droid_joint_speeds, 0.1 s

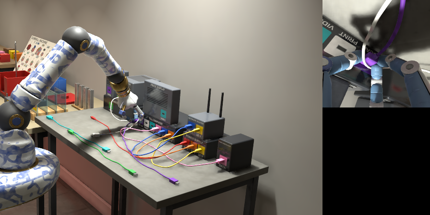R joints 9 36 30 97 -47 27 -49, 655 130 42, 50 7 -87, -16 99 -2, 13, tips 0 -29 144, 8 4 146, -4 3 144. Torso joints 414. Base. Camera -424 -1419 653, 59 75 -28, 80 -60 6

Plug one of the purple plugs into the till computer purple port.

[0.00, 0.00, 0.00, 0.00, 0.00, 0.00, 0.00, 1.00, 0.000, -0.011, 0.001, 0.000, 0.000, 0.000, 0.000, 0.000, 0.000, 0.000, -0.003, 0.000, 0.00]
